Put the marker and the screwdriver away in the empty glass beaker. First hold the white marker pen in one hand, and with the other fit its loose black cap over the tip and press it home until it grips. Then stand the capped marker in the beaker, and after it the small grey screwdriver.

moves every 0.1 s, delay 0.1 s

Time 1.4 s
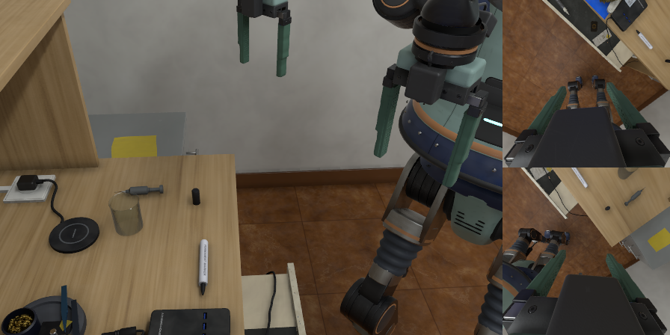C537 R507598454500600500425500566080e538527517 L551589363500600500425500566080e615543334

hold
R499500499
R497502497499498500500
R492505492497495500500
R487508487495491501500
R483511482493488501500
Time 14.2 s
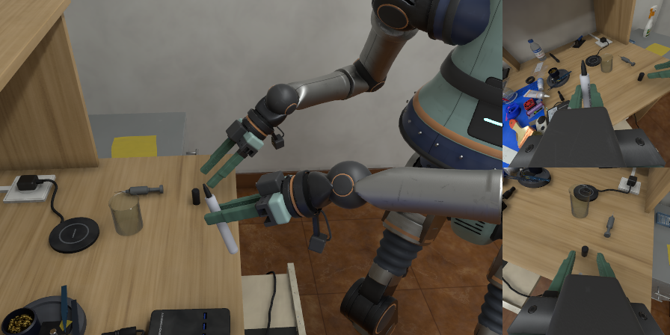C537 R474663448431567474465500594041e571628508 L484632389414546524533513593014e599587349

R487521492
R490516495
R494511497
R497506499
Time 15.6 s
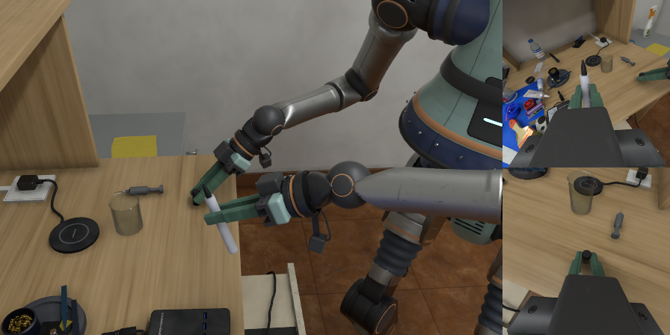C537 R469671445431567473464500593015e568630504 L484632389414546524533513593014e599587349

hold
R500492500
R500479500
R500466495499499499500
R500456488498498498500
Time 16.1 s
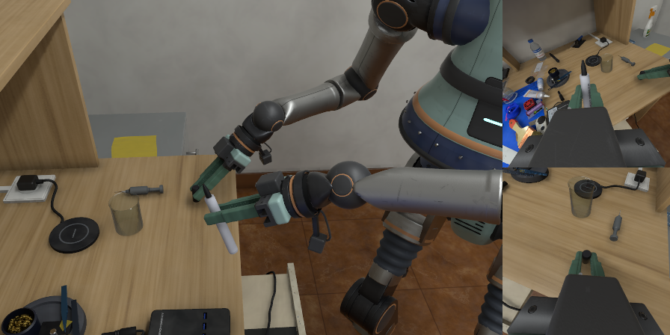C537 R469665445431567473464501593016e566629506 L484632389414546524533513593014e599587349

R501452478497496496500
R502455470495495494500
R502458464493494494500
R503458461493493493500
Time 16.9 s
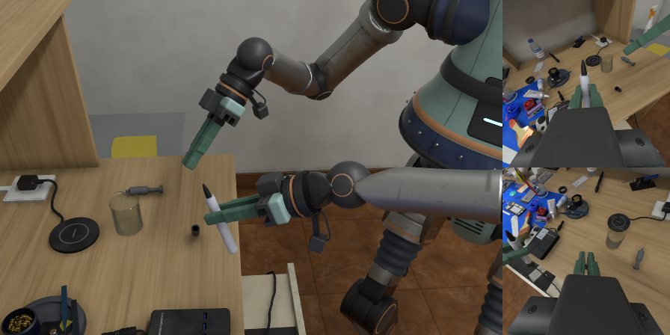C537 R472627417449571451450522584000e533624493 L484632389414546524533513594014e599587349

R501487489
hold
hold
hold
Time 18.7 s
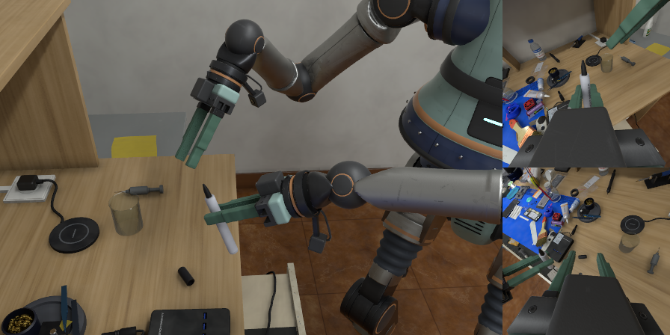C537 R472623412456575450455530584042e529623488 L484632388414546523533514593014e599587349

R498515496500512486500 L500500498498499499500
R498514496500512486500 L500501497498499499500
R498514496500512486500 L500500498499499499500
R498514496500512486500 L500500498499499499500
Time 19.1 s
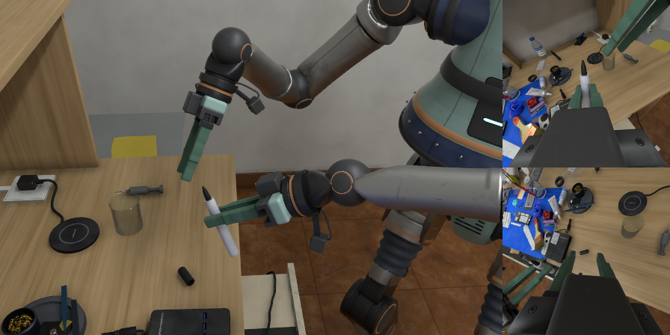C537 R471630410465583456478538590042e526624480 L484632387415548521532515594014e599587349

R499515495500512486500 L500501498498499499500
R499514495500512486500 L501501498
R499514495500512486500 L501501497499499499500
R498514495500512486500 L500501497499499499500
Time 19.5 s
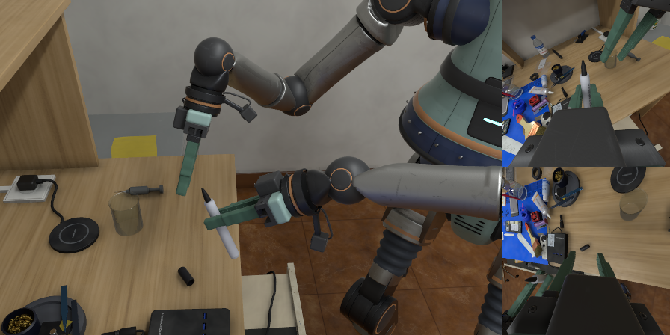C537 R470635408475589461501540592042e525624475 L484633387415549519531517594014e599586349

R498514496500512486500 L500501498498499499500
R499514496500511486500 L500501498498499499500
R499514495500511486500 L500500498
R499513495500512487500 L500500497499499500500
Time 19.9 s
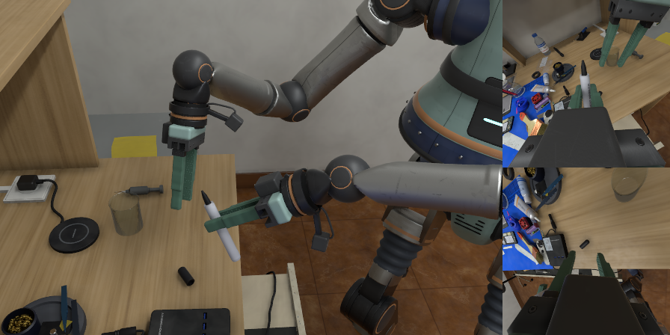C537 R469642406490593464528537589042e523623466 L484633385416551516529519594014e599586349

R499513495500513486500 L500501497498499499500
R499513495499512486500 L501501498498499499500
R498513495500511486500 L500501498498499499500
R499513494500512486500 L500501497499499499500
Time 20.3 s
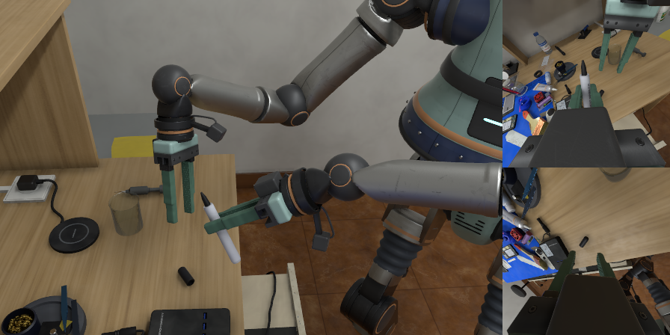C537 R468648404504593464551529581042e521621459 L484633384416552514528521594014e598585349

R499513494500512487500 L500501497499499499500
R499513495500512487500 L501501497498499499500
R498512494500512486500 L500500498498499499500
R498512494500511486500 L500500499
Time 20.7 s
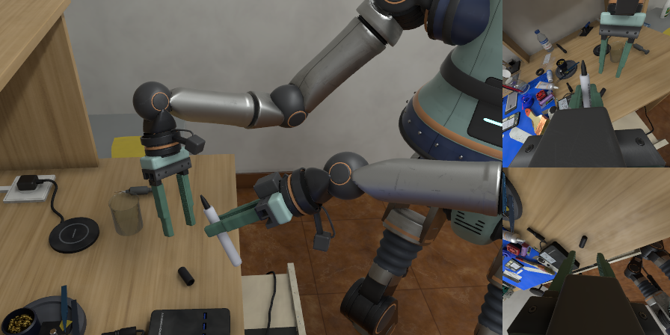C537 R468654401518591462570516570042e519618454 L484634383417554511527522594014e598585350

R499511494500510488500 L500501498499499499500
R500509495500509490500
R499506497500507493500 L500500498499499500500
R499504498500505496500
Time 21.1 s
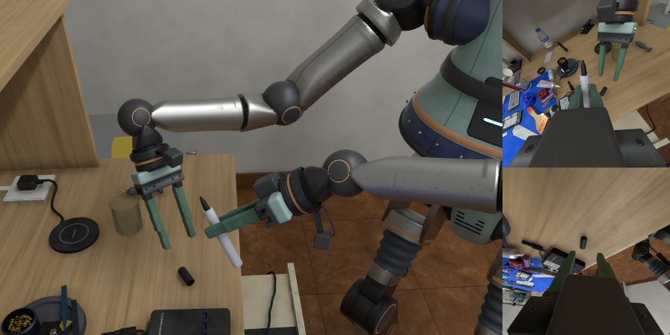C537 R467659399528586458581502559042e516614450 L484634382417555510526523594014e598585350

R499502499500502498500
hold
R500500501500500500500
hold
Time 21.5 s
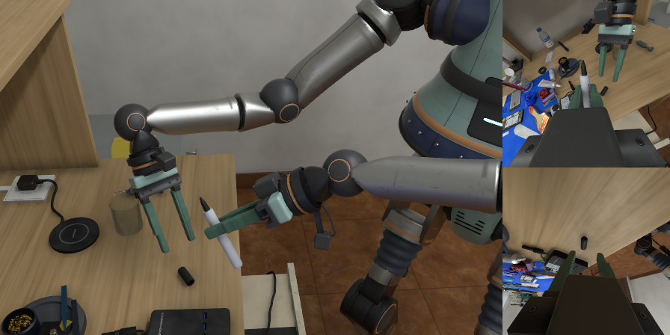C537 R467659398529585457583500557042e516613450 L484634382417555509526524594014e598585350

R500501499
R501508494
R502517490
R504522489
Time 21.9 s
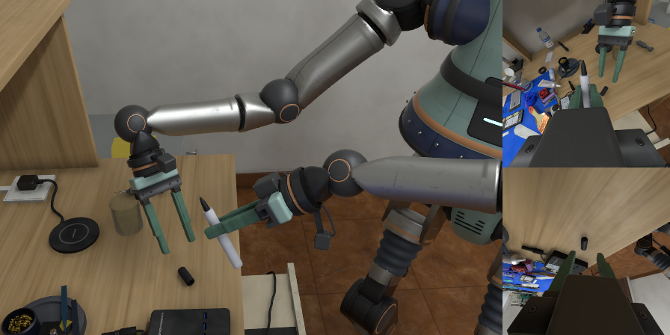C537 R467662397529585457583500556042e516613449 L484634382417555509526524594014e598585350

R505522489
R504518492
R503514495
R502511496
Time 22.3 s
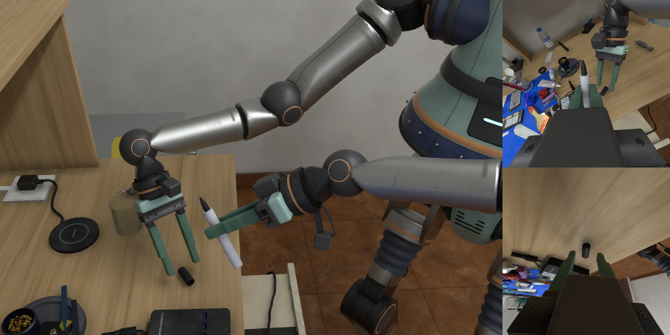C537 R469671393530585457583500556042e517613446 L484634382417555509526524594014e598585350

R502508497
hold
hold
R500500500
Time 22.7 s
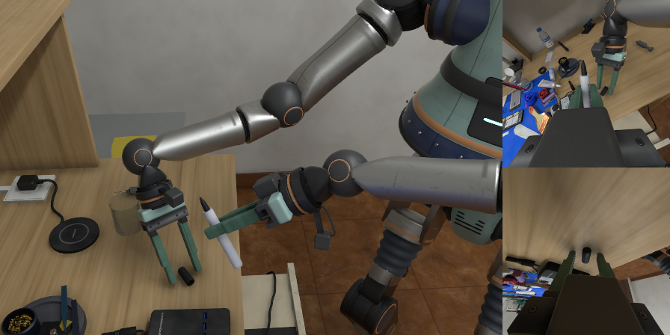C537 R469673392529585457583500556042e517613446 L484634382417555509526524594014e598585350

hold
R500500500500500500460
R500500500500500500460
R500500500500500500460
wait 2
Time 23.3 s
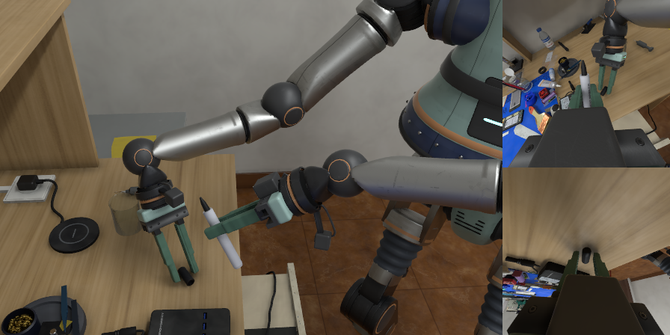C537 R469673392529585457583500556018e517613446 L484634382417555509526524594014e598585350

hold
R499498500
R498487501
R496473503500500501500
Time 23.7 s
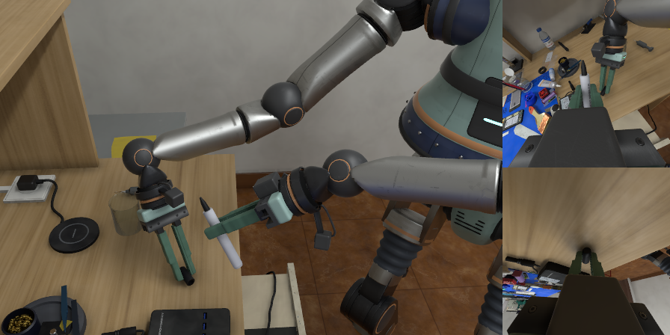C537 R469672392529585457583500556015e517613446 L484634382417555509526524594014e598585350

R495461505500497504500
R495455505500494508500
R497460504500492512500
R499468502499491514500
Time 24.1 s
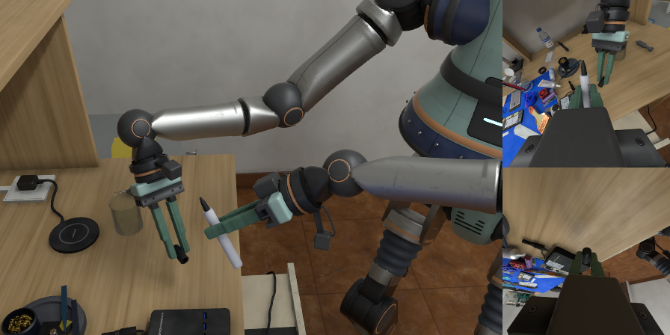C537 R467655394523588459579508561015e518615448 L484634382417555509526524594014e598585350

R500475501499491515500
R500479500499490515500
R500480500499490515500
R501480500499490515500
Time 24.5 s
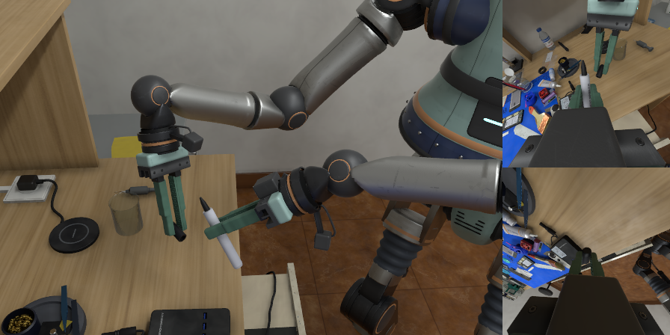C537 R467644394508591460566526571015e520618452 L484634382417555509526524594014e598585350

R501480500500490515500
R501480500500491515500
R501480500499491516500
R500480499499491516500
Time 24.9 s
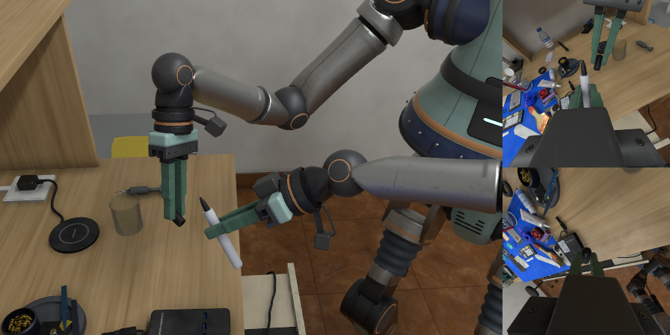C537 R468635394492591460547539579015e521620456 L484634382417555509526524594014e598585350

R500480499499490515500
R501479499499490515500
R501479499500491516500
R501479499500491515500
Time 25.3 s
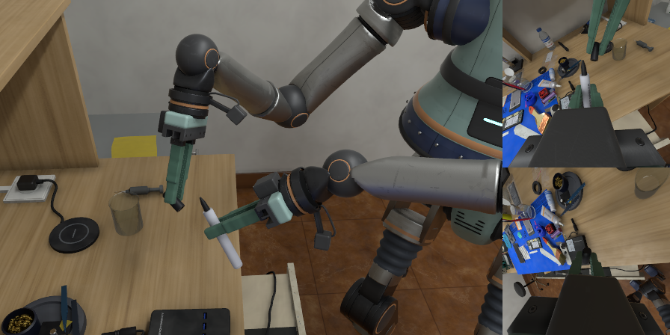C537 R469626394476587457524549584015e521621460 L484634382417555509526524594014e598585350

R501479499499490515500
R501479499499490516500
R502478499499491516500
R502478499499491515500
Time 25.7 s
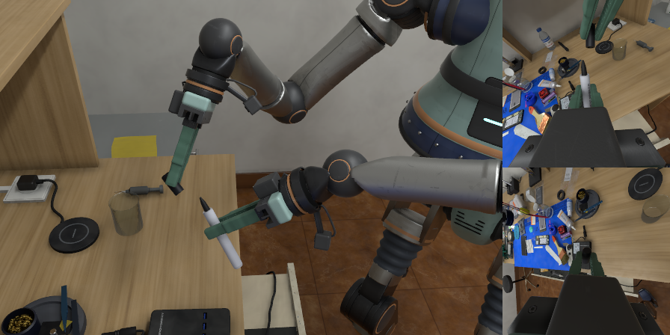C537 R469618394464580452503552585015e521621463 L484634382417555509526524594014e598585350

R503481498500491515500
R504484497500491514500
R507493494499492512500
R511503492499494508500
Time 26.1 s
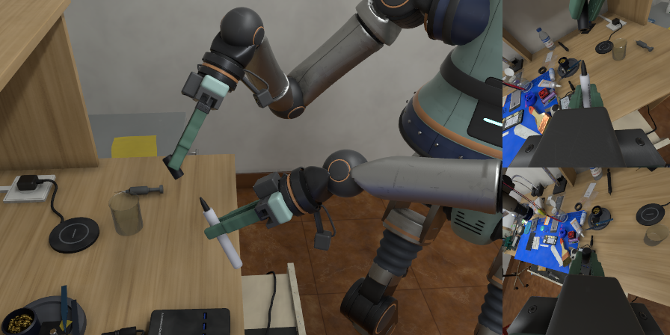C537 R471609393453570447479550584015e520620468 L484634382417555509526524594014e598585350

R510507492500497505500
R506508495
R503505497
hold
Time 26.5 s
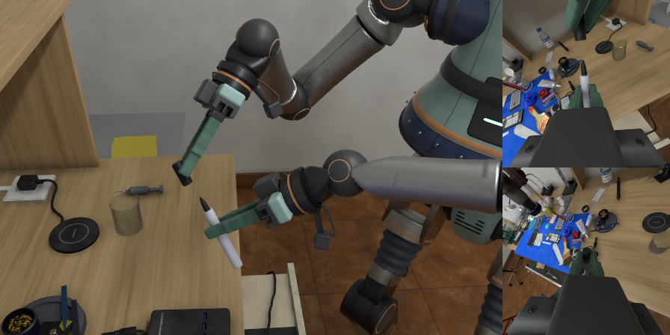C537 R475612390450566444471548583015e524623470 L484634382417555509526524594014e598585350

R500500500
hold
R501500500
R503502499
R506505497
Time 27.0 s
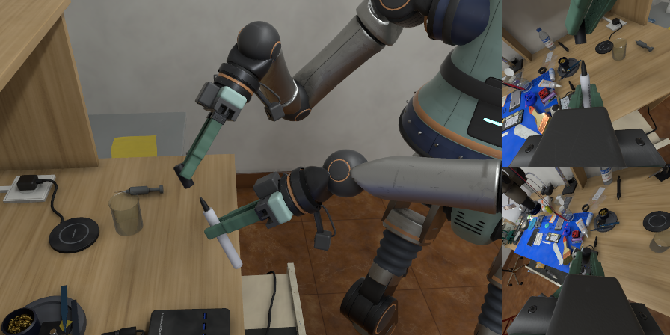C537 R475612389450566444471548583015e524624470 L484634382417555509526524594014e598585350

R508508495
R510509494
R509511494
R507512495
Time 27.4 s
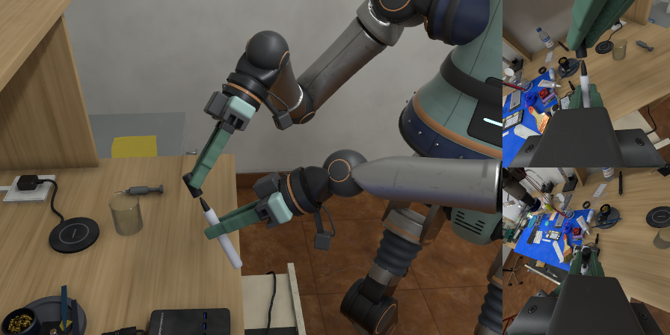C537 R479616387450566444471548583015e527626469 L484634382417555509526524594014e598585350

R505510497
R505508497e503502504
R505508497
R504508497
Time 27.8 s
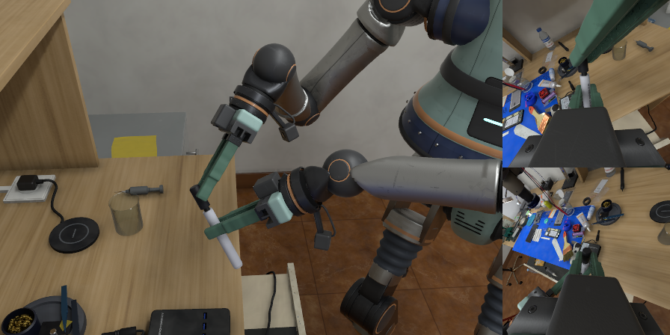C537 R481620386450566444471548583015e529627471 L484634382417555509526524594014e598585350

R504508497
R505509497
hold
hold
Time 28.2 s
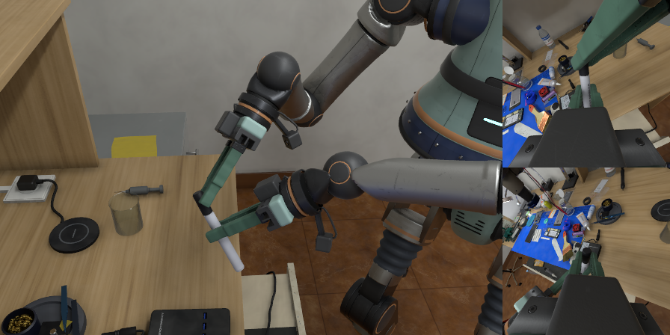C537 R482622385449565444471549582015e530628471 L485635381417555508525524594014e598585350

R501501500
R499497501
R498495502
R497495502
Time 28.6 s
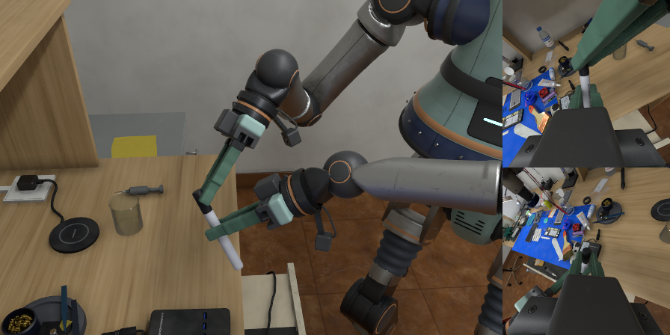C537 R482620385450566444471549582015e529628471 L484634382417555509525523594014e598585350

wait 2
R499498500
hold
L501502500499500499528
hold
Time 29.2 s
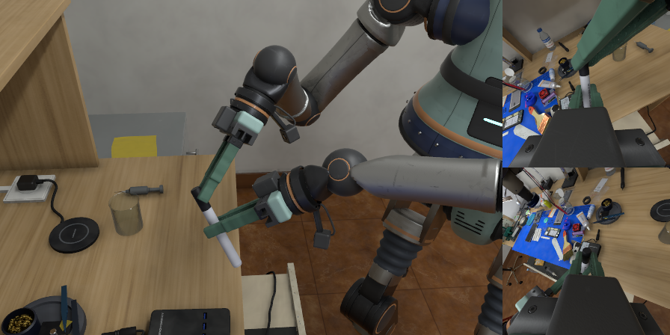C537 R481620386451566444471548583015e529627470 L484633382417555509525523594014e598584350

hold
hold
hold
hold
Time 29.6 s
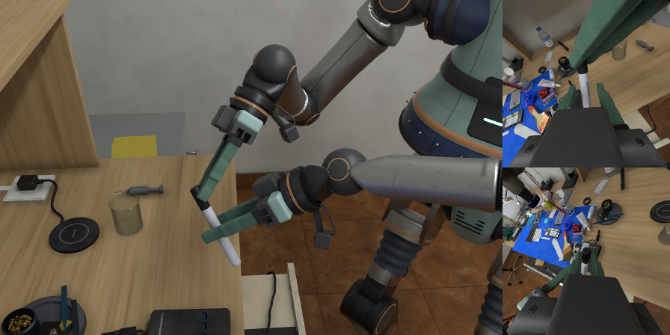C537 R481619386450566444471548582015e528627470 L484634382417555509526524594042e598584350

L503499499
L514491498
L526482497
L532478496
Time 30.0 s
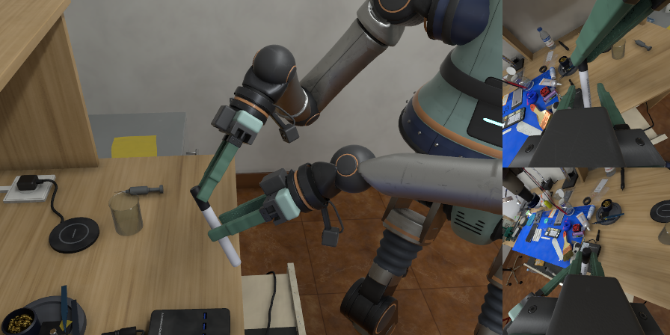C537 R481619386450566444471548582015e528627470 L490630382417555508526524594042e602583344

R498500502 L531479497
R489500509502501502500 L519487498
R478500516505502504500 L506496500
R468500524508503506500
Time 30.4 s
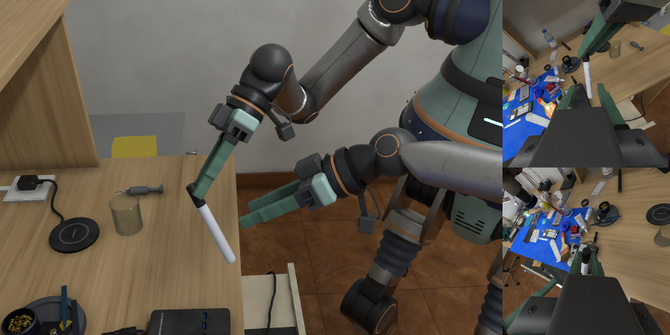C537 R476619389448567447471544585015e527626473 L499624381417555508525524594042e607580337

R461500529509503507500
R458500532510503508500
R458500533510504508500 L500500500
R459500532510504508500
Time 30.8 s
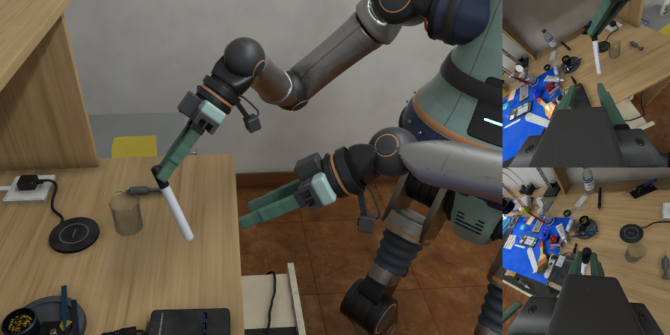C537 R459620403438567460471528591015e522620480 L499624381417555509526524594042e607580337

R459500532510503508500
R458499532510503508500
R459499531510503508500
R463499528509503507500
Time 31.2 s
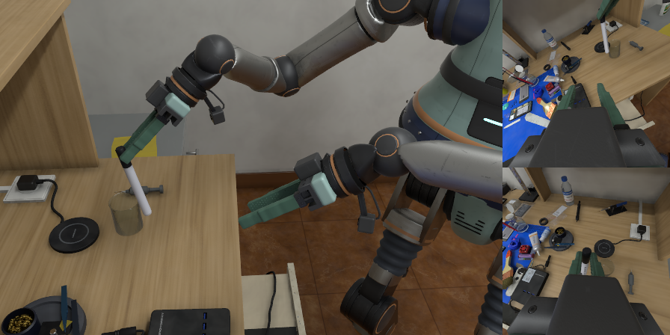C537 R440620417428564473473510596015e519615485 L499624381417555509526524594042e607580337

R469499524508503506500
R478499518506502505500
R486499512503501503500
R493500506501501502500
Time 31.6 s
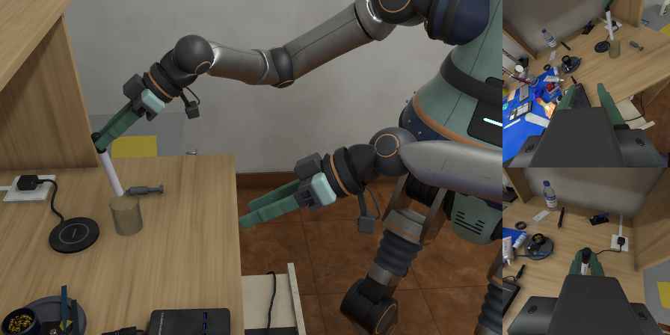C537 R431619424424562481475500597015e517612487 L499624381417555509526524594042e607580337

hold
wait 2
R500500500
R500502499
R502511498e502502502
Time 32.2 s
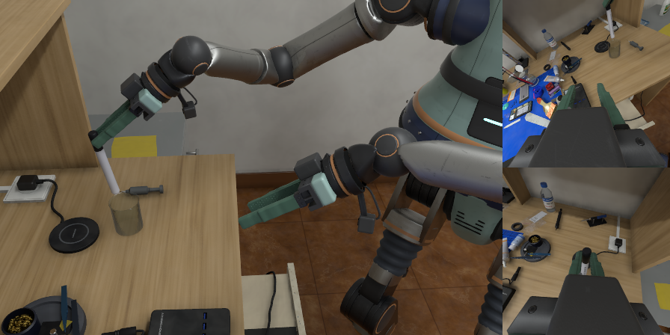C537 R429619425423561481476499597015e517612487 L499624381417555509526524594042e607580337

R504523496
R503533497500500501500
R501538498
R501535500
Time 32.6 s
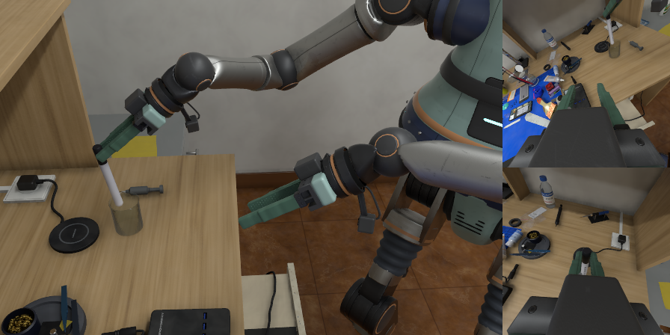C537 R430631424422560481476499597015e521617488 L499624381417555509526524594042e607580337

R501528501
R501519500
R500511500
R500505500
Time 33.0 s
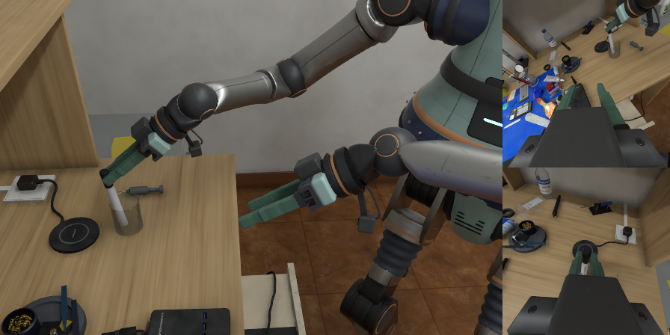C537 R431641424422560481476499597015e524619488 L499624381417555509526524594042e607580337

hold
hold
R500500500500500500527
hold
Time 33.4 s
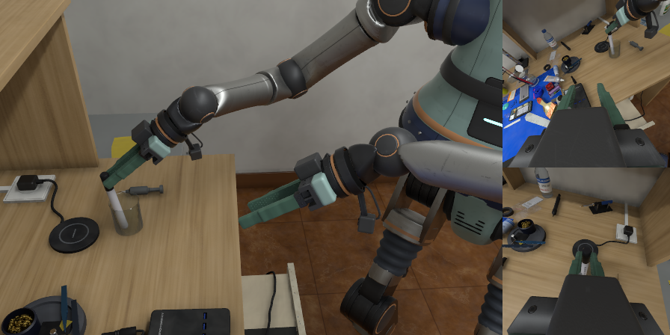C537 R431642424422560481476499597015e524619488 L499624381417555509526524594042e607580337

hold
hold
hold
hold
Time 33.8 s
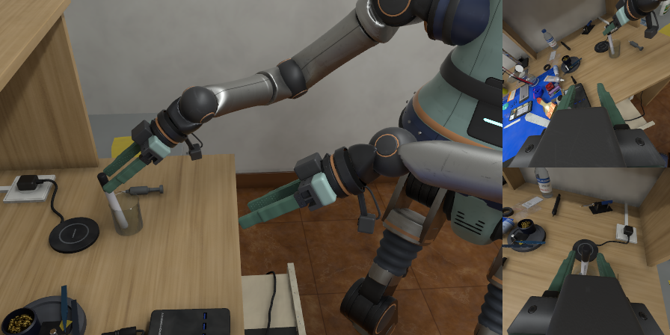C537 R431642424422560481476499597042e524619488 L499624381417555509526524594042e607580337

R502494500
R506483501
R512474506501500498500
R518470511501501496500
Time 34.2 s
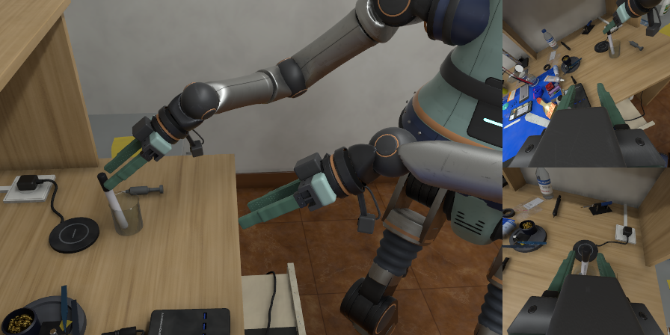C537 R433637424423560481476499597042e523618490 L499624381417555509526524594042e607580337

R521482518501502493500
R521506527502504489500e504493519
R519526532502504485500
R517533533502504484500
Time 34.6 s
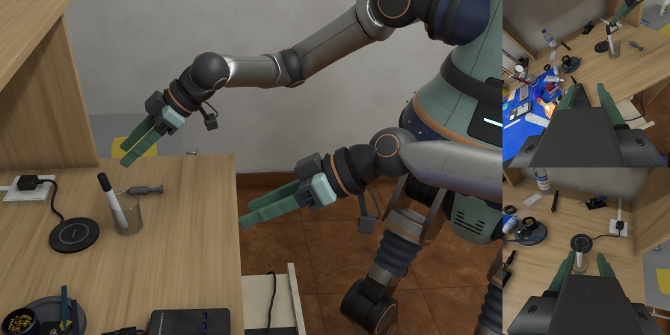C537 R442634434430570486480500598042e525615497 L499624381417555509526524594042e607580337

R517534533503505484500
R518533533503505485500
R517532531502504486500
R515529527502504487500
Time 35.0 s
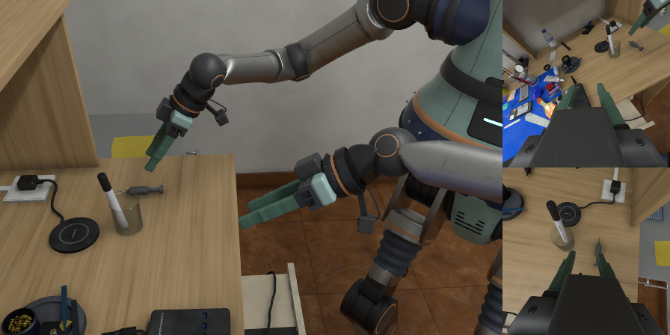C537 R449649448448585492486501599042e530615503 L499624381417555509526524594042e607580337

R512522521502503489500
R508515515502502492500
R504508509501502496500
R502503504
